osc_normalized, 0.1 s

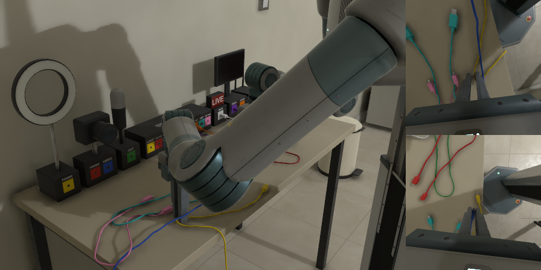R 249 -218 855, 0 0 -100, -67 74 0, 11. L 464 -64 784, 1 0 -100, -61 79 0, 15. Base. Camera 397 848 1425, 1 -91 -41, -100 -1 0

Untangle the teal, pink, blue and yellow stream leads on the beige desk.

[0.000, 0.000, 0.000, 0.000, 0.000, 0.000, 0.87, -0.001, 0.001, 0.018, 0.000, 0.000, 0.000, 0.77, 0.000, 0.000, 0.000]
